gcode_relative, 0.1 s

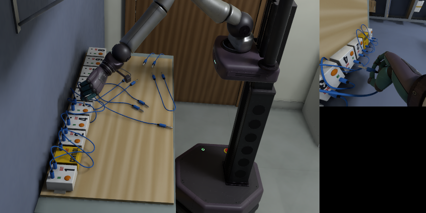R 714 365 167, 81 7 -58, -8 100 0, 2, tips 18 34 106, 19 57 108, 7 45 63, -10 43 56, -22 42 50. Base. Camera 455 1613 1111, -4 -79 -61, -100 -1 7

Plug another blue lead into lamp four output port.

G91 G1 X9.9 Y2.2 Z-9.1 A0.3 B-1.5 C1.5 S0.0
